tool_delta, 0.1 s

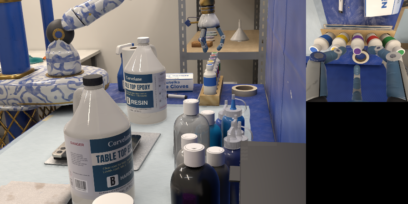R 236 293 1725, 5 100 -3, 66 0 75, 57, tips 0 -37 146, 32 18 147, -32 18 146. Base. Camera 503, -1 29 96, 100 5 0

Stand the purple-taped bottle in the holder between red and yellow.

R528483474500500500500t500501500i500500500m500500500 B500500500
